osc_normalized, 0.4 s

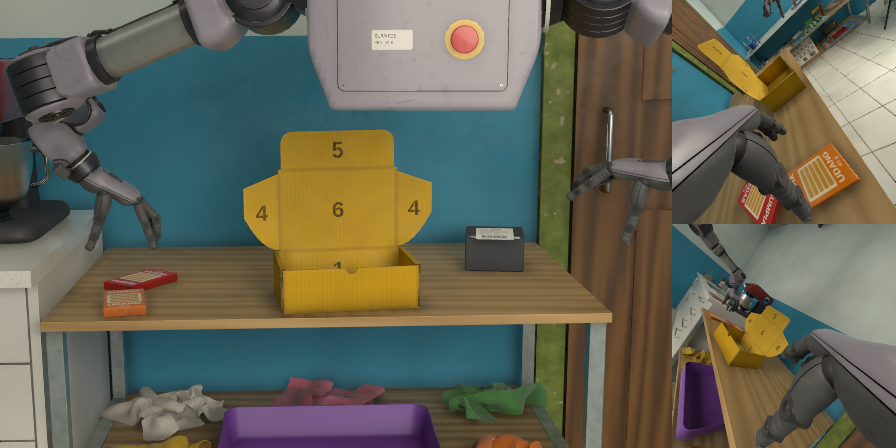R 371 -271 1007, 28 50 -82, 41 71 57, 96, tips 15 -10 123, 26 103 125, 5 104 125, -16 104 122, -39 99 105. L 374 561 941, 7 2 -100, -35 94 0, 96, tips 15 9 124, 26 -102 126, 5 -102 125, -16 -103 122, -39 -99 105. Base. Camera -1363 -77 1309, 97 14 -18, 14 -99 -1

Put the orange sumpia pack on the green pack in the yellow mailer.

[0.000, 0.000, 0.000, 0.000, 0.000, 0.000, -1.00, 0.000, 0.000, 0.000, 0.000, 0.000, 0.000, 0.000, 0.000, 0.000, 0.000, 0.000, 0.000, 0.000, 0.000, 0.000, 0.005, -0.012, -0.368, 0.000, 0.000, 0.000, -0.88, 0.001, -0.021, -0.001, -0.001, 0.017, 0.004, 0.000, 0.006, 0.000, 0.001, 0.014, 0.000, 0.000, 0.000, 0.000, 0.000, 0.000, 0.000]
